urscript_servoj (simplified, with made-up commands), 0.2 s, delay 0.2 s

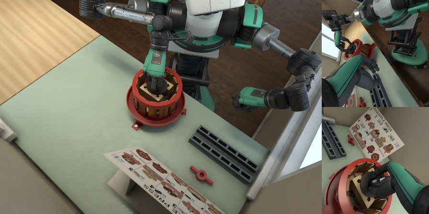R joints 142 57 -93 127 86 -88 69, 471 -144 194, 1 -2 -100, 100 0 1, 26, tips 15 24 124, 23 64 126, 6 65 125, -10 43 56, -22 42 51. L joints 117 45 -75 77 131 -108 -76, 514 188 195, 1 0 -100, 54 84 1, 21, tips 15 -29 125, 24 -65 126, 7 -65 126, -10 -41 66, -21 -39 60. Torso joints 131. Base. Camera 975 -90 895, -50 -3 -87, -16 99 6
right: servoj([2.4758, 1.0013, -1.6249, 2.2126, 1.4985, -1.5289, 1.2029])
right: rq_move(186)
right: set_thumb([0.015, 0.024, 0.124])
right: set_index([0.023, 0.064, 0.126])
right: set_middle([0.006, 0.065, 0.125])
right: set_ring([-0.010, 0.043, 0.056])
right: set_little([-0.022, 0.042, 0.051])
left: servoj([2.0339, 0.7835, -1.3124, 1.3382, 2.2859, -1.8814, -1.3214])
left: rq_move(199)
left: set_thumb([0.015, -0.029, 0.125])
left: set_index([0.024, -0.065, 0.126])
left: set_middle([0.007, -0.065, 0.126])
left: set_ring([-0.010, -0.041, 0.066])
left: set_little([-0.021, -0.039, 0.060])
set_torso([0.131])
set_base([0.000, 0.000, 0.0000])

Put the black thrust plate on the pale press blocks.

right: servoj([2.4830, 1.0033, -1.6394, 2.2166, 1.4957, -1.5200, 1.2048])
right: rq_move(225)
right: set_thumb([0.017, 0.040, 0.120])
right: set_index([0.022, 0.056, 0.123])
right: set_middle([0.006, 0.057, 0.122])
right: set_ring([-0.010, 0.043, 0.055])
left: rq_move(198)
left: set_thumb([0.015, -0.028, 0.125])
